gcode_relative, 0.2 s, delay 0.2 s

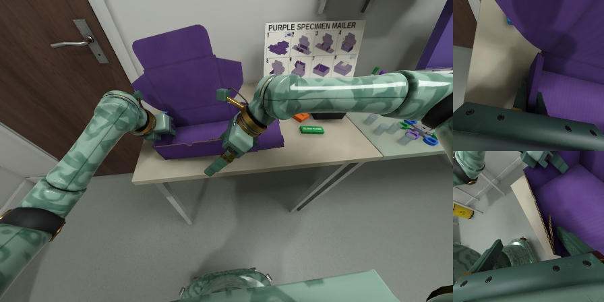R 449 -8 95, -1 63 -78, 94 -27 -23, 110. L 616 147 28, 48 -26 -84, -14 -97 21, 9. Base. Head -7 52. Camera 206 -9 421, 61 -7 -79, -12 -99 0

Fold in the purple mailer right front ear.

T1 G91 G1 X11.0 Y-36.3 Z9.5 A0.8 B1.4 C-1.3 S110.0
T2 G91 G1 X0.0 Y0.0 Z0.0 A0.0 B0.0 C0.0 S7.5
